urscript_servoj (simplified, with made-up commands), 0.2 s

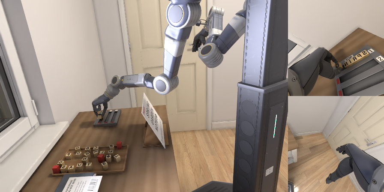R joints -66 50 71 128 -37 -98 -36, 422 -165 335, 0 0 -100, 100 0 0, 96, tips 15 -12 123, 21 106 124, 4 106 125, -13 107 122, -28 104 102. L joints 22 24 4 57 -37 -47 52, 534 494 60, 7 13 -99, -48 -86 -15, 6, tips 15 -32 124, 15 -62 125, 7 -45 63, -10 -43 56, -22 -41 51. Torso joints 687. Base. Camera -587 724 550, 85 -40 -34, -46 -88 -10
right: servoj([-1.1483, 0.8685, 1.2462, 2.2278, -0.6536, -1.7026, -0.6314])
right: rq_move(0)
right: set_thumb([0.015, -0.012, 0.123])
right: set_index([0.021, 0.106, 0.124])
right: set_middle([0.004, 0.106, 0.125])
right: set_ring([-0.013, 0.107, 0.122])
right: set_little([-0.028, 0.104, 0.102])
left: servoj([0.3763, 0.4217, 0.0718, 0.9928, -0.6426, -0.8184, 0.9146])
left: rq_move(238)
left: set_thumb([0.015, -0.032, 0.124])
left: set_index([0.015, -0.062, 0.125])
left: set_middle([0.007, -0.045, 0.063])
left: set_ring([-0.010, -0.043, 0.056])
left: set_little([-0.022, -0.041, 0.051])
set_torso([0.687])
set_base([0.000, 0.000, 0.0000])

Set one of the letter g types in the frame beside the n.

left: servoj([0.3735, 0.4274, 0.0727, 0.9750, -0.6555, -0.8160, 0.9355])
left: rq_move(255)
left: set_thumb([0.016, -0.046, 0.120])
left: set_index([0.017, -0.048, 0.121])
left: set_ring([-0.010, -0.043, 0.055])
left: set_little([-0.021, -0.041, 0.051])
set_base([0.000, 0.000, -0.0001])
